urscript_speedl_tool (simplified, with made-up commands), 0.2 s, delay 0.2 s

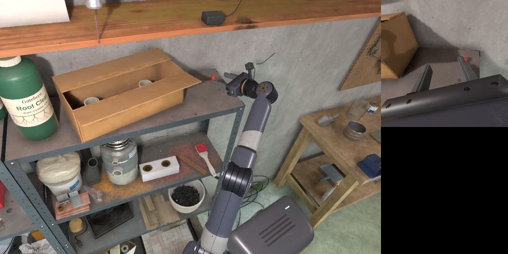R 182 644 936, -65 26 71, 70 -16 70, 56. Camera 2204, 5 71 70, 100 -8 0

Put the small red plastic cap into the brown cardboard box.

speedl(in_tool([-0.026, 0.037, 0.121, -0.18, -0.16, 0.19]), a=5)
rq_move(124)
